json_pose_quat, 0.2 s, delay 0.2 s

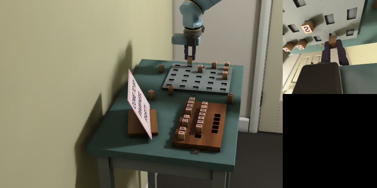R 623 -207 874, 0 0 -100, 100 1 0, 16. Camera 405 1307 1516, 24 -85 -47, -97 -25 -4
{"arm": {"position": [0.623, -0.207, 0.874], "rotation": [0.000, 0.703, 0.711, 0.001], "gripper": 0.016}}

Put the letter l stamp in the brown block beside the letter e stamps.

{"arm": {"position": [0.615, -0.164, 0.900], "gripper": 0.006}}
